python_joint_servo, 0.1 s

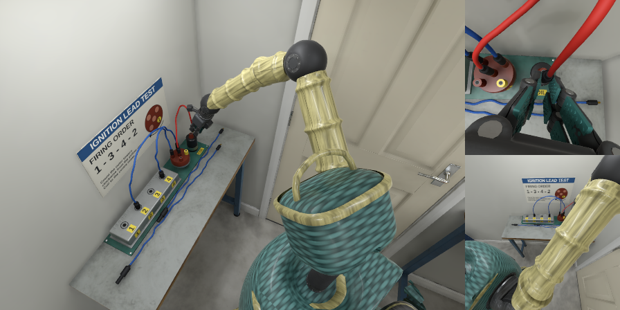R joints 137 13 10 98 -29 -17 9, 882 -216 172, 42 11 -90, 22 -98 -1, 15. Torso joints 670. Base. Camera 31 272 1129, 49 -42 -76, -62 -78 3
arm.servo_j([2.393, 0.222, 0.178, 1.705, -0.506, -0.299, 0.160])
arm.gripper.move(0.015)
torso.move(0.670)
base.move(0.000, 0.000, 0.000)

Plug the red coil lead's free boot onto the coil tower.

arm.servo_j([2.371, 0.201, 0.174, 1.676, -0.502, -0.290, 0.168])
arm.gripper.move(0.000)
